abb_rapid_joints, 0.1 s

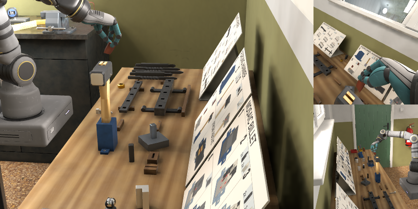R joints -59 -19 -89 89 26 70 -40, 421 -158 1109, 6 39 -92, 98 14 13, 0, tips 13 39 103, 21 38 104, 3 46 105. Torso joints 456. Camera 727 -1342 1396, -14 92 -36, 99 14 -2
MoveAbsJ [-59.2,-18.8,-89.5,88.9,26.0,70.2,-40.1], vmax, fine, tool0;
g_MoveTo 0.0;
Set_thumb [13.1,39.4,102.9];
Set_index [20.9,37.5,103.9];
Set_middle [2.7,45.6,105.1];
Set_torso [455.8];

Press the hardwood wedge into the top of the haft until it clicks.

MoveAbsJ [-49.7,-18.5,-81.8,91.8,27.7,70.8,-41.5], vmax, fine, tool0;
Set_thumb [15.1,53.4,95.9];
Set_index [15.9,29.4,99.9];
Set_middle [3.6,38.4,101.2];
